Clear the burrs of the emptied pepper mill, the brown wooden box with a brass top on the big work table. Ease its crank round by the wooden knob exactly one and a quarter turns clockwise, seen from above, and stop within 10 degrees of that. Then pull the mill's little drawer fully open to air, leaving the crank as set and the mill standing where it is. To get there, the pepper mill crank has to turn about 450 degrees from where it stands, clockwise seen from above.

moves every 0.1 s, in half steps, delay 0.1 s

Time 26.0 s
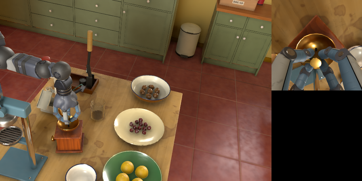C539 R452727473507600497508496400015t500482646i515501645m500514644r484501646e385671497

hold
Ri469498478m500470478r534498474
R500494500502500501500
hold
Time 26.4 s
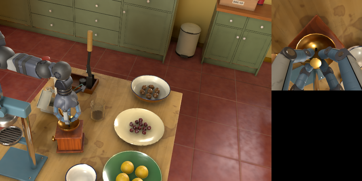C539 R453727473507600497508496400015t500482646i515501645m500514644r484501646e386671497

R503494503500502500500
R508494509500506500500
R511494518503512503500
R516494528505516504500
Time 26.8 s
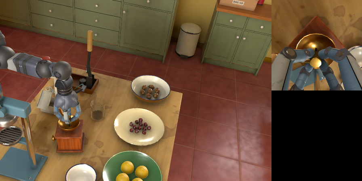C539 R453727474506600497506497400015t500482646i515501645m500514644r484500646e386671497

R520494534505520504500
R520496536503520503500
R518496533503518503500
R514500528503514503500
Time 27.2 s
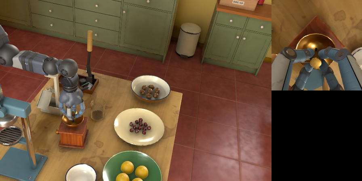C539 R457727481504600500493500400015t500482646i515501645m500514644r484500646e390669499

R513502517502510501500
R508504509
R503504503t500526483i470498478m500471479
R500502500
